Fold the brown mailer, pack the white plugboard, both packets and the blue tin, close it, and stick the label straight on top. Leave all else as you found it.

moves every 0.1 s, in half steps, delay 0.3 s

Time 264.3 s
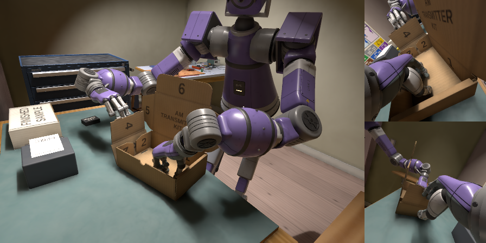C523 R458573412550581469551444435042t515518625i524576625m506575625r490540566e466563494 L499596376502600508581503441024t516473624i524434625m506434625r490460565e583557381

R524548478502496511500i500502500
R507536493506500510500 Lt498504502
Rm500499500 Lt498504502
hold
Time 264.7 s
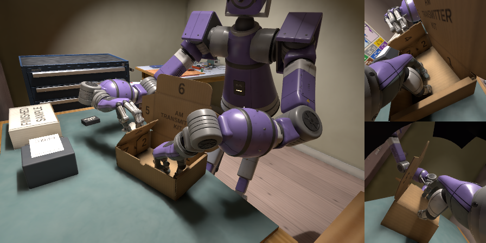C523 R470576401554574460560433456042t515518625i523575625m506576625r490540566e472567484 L499596375502600508581503441021t516472623i524435625m506435624r490460564e583557381

R499506498m501497500
hold
Rm501496500e490490511
Rt500501500e478480521 Lt498503500
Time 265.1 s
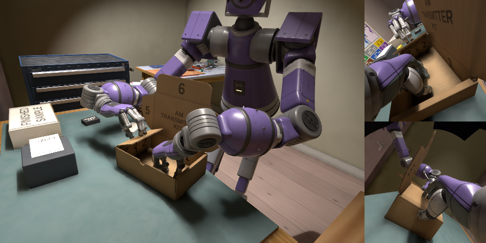C523 R470579401551577461562436455043t515518625i524575625m506577625r490540566e472567484 L499596376502600508581503441025t516473625i524433625m506433625r490460566e583557381

R499504498e473476524
Rm499497499e474478522 Lt497504500
Rt500502499m499497499
Lt497503501
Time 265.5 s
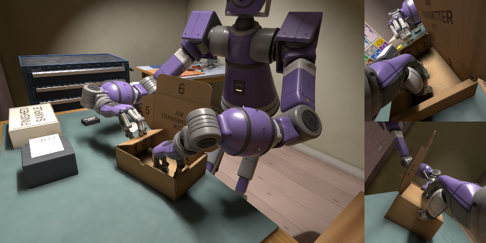C523 R470579401551577461562436455043t515517625i524575625m507576626r490540566e470565486 L499596376502600508581503441025t516473625i524433625m506432625r490460566e583557381

hold
Rt500502500
Rt500503500
Rt500501500
R501508497509500511500t500503500i500499500m500499500
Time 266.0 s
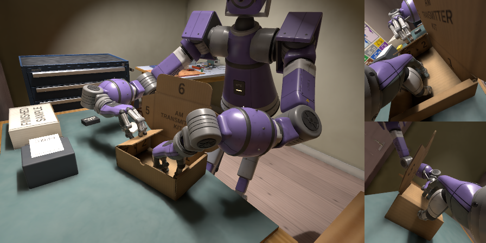C523 R470579401551577461562436455042t515518624i524575625m506575625r490540566e466562488 L499596376502600508581503441026t515474624i524433625m506432625r490460566e583557381

R503514493522500526500t501507500i500497500m500497500r500500498e482478505
R506518491529500538500
R508520490531500542500t501506499i500497499m500495499r500500497
R508522490530500540500t500506499i500497500m500494499 Lt497504501
R508524490530500540500r500501498
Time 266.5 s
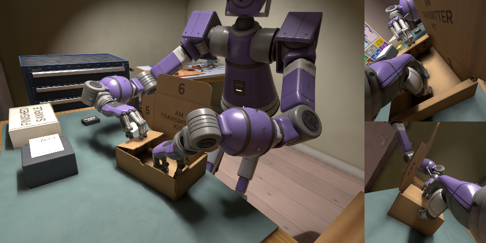C523 R471582401538588471571452448038t515521624i524573625m506575625r490540565e464559489 L499596376502600508581503441026t515473624i524433625m506432625r490460566e583557381

R508526490529500541500
R508528490529500541500r500501499
R509532492530500540500t500506500i500498500r500500498
R507536493530500540500
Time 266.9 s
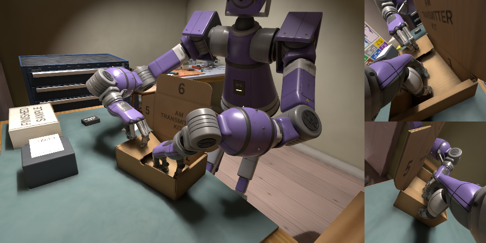C523 R471586400510599492580487441032t515523624i524570625m506571624r490541562e461554485 L499596376502600508581503441026t515474624i524433625m506432625r490460566e582557381

R506530494523500528500t501505500m500500501r500500497
Rt501503499i499500500r500501498
Rt501503499m500501501r500500499
Rt500502499i500502500m500499500r500500501
